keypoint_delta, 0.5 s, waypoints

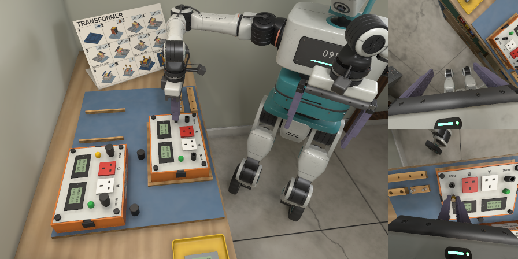R -43 666 719, 0 100 0, -12 0 -99, 16. L 327 477 464, 0 100 0, -90 0 45, 128. Base. Camera 771, 3 72 70, 100 -4 0

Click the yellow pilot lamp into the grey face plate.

R501524500497500492499500508 L501501500499499499499500499 B501500500
